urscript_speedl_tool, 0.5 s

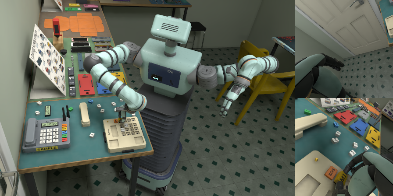R -38 896 946, -18 97 -19, -27 13 95, 10, tips 15 23 91, 15 54 92, 6 38 53. L 417 659 825, 0 100 -1, 55 1 83, 81, tips 13 10 103, 18 -89 104, 3 -90 105. Base. Camera 933, 7 61 79, 99 -11 0

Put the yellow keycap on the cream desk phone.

speedl(in_tool([-0.007, 0.006, 0.005, -0.11, -0.30, -0.02]), a=5) # right
rq_move(255) # right
set_thumb([0.000, 0.000, 0.000]) # right
set_index([0.000, 0.000, 0.000]) # right
set_middle([0.000, 0.000, 0.000]) # right
speedl(in_tool([0.000, 0.000, 0.000, 0.00, 0.00, 0.00]), a=5) # left
rq_move(0) # left
set_thumb([0.000, 0.000, 0.000]) # left
set_index([0.000, 0.000, 0.000]) # left
set_middle([0.000, 0.000, 0.000]) # left
set_base([0.000, 0.000, 0.000])
